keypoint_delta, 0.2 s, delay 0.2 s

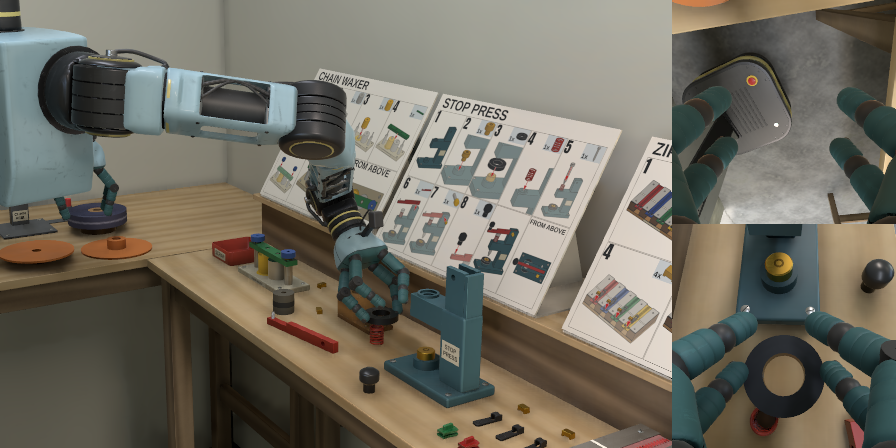R 81 548 1486, 40 68 -61, -83 -1 -55, 27, tips 19 -23 130, 19 20 129, -19 32 131, -19 -32 131. L -480 493 1859, 0 100 1, 92 0 39, 62, tips 19 39 131, 19 -39 131, -19 -39 131, -19 40 131. Base. Camera 1432, 0 27 96, 100 -1 0

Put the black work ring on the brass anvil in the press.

R537513463499500497489499495t500500500i500500500m500488498r500511498 L500500500503500502495500498t500500500i500500500m500500500r500500500
